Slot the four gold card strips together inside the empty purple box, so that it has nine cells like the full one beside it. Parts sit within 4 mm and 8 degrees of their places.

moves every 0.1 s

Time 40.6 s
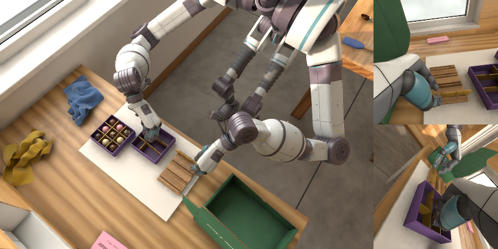C562 R462750364485591463570483431000t521550653i525570655m509556578e450749501 L512748334463591519543499590003t521459654i524426656m509446593e646751352

Rt500497500i500502500 L500507500t500495500i501507500
Rt500492500i499506500m500498503 L500504500t500495500i501507500
Ri499505500m500499505 Lt500495500
Ri499503500m500499510 Lt500495500i500503499
Ri500499500 Lt500498499i500504499
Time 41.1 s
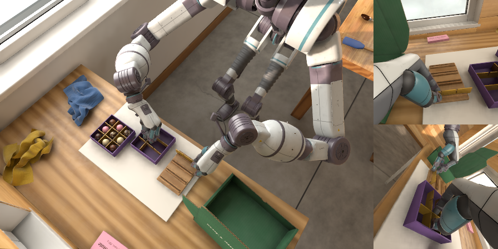C562 R462750364485591463570483431002t521542653i524575655m509554584e450749501 L512750334463591519543499590000t522454654i525435655m509446593e647751352

Ri500499500m500500504 Lt500494498i501507498m500500498
Rm500500503 Lt501490496i502509497m500501496
Rm500500503 Lt501489496i502510496
R500499500t500498500i499502500 L500499500m500500496
R500494500t500495500i499506500m500500503 L499494500m500500496
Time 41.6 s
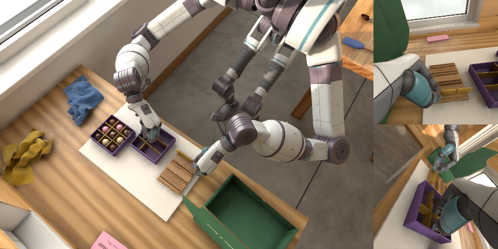C562 R462750364485591463570483431003t521541653i524575655m509554591e450749501 L512750334463591519543499590000t522453653i526436655m509446589e647751352

R499487499500500499500t500492500i499509500 L498488500501500501500m500500496
R499478499501502495500t500492500 L496479500503500503500m500500496
R498471498502505489500 L494471500505500507500
R497467497503508482500 L490464499509500513500m500500496
R496469496504511476500i500501500 L486463499513501518500
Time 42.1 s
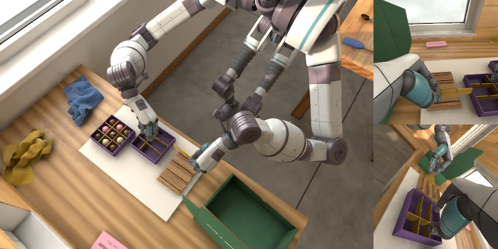C562 R462739363496594465563475426016t521532653i523584655m509554593e448746497 L508738334455586525543497590000t522452653i526436655m509446583e644751351

R495473495505513472500 L482465499517501523500m500499497
R495478495505514469500 L478469500520500526500
R495481496505515468500 L475474501521500527500
R495484496505516468500 L473479502521500528500m500499499
R495485495505516468500 L473484504521499528500
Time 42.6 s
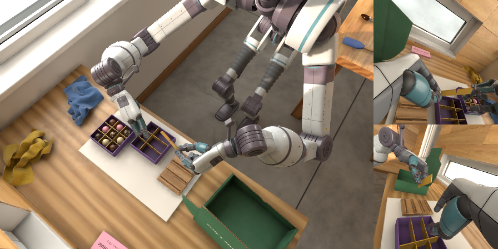C562 R461727361538587469524459412017t521532653i523584655m509554593e451749494 L496721336426547548548487587000t522452653i526436655m509445580e636763361

R497487495505515467500 L474489505520499528500
R498488495505515467500 L477494506518499525500
R499490496505515468500 L480497506515499521500
R500491496505516468500 L486499506511499515500
R501493496505516468500 L491500505507500510500
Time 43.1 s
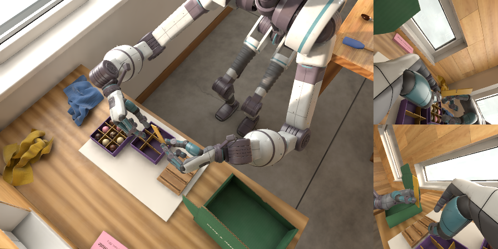C562 R461719359572558461477467408017t521532653i523584655m509554593e458757495 L484716339416501554553482583000t522452653i526436655m509444579e625778380

R502494495505516467500e523524506 L496500502
R503494495505515467500
R504495494505515468500
R506496494505515469500
R508496494504513473500
